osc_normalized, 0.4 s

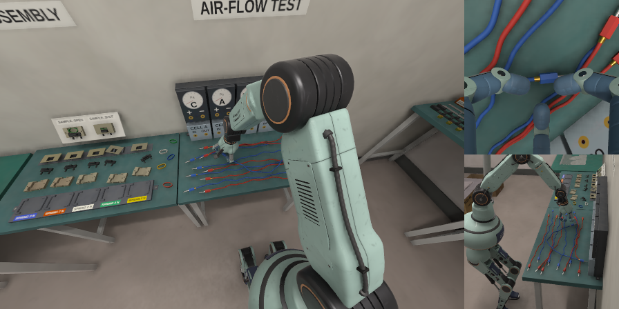R 517 150 48, 21 14 -97, 95 22 24, 28, tips 0 -22 133, 19 11 133, -19 11 133. Base. Head -10 54. Camera 46 198 693, 58 -10 -81, -17 -98 0

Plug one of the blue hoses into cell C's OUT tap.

[0.013, 0.016, 0.006, 0.033, -0.215, -0.257, 0.60, 0.000, 0.000, 0.000, 0.000, 0.000, 0.000, 0.000, 0.000, 0.000, 0.000, 0.000, 0.000, 0.000, 0.000]
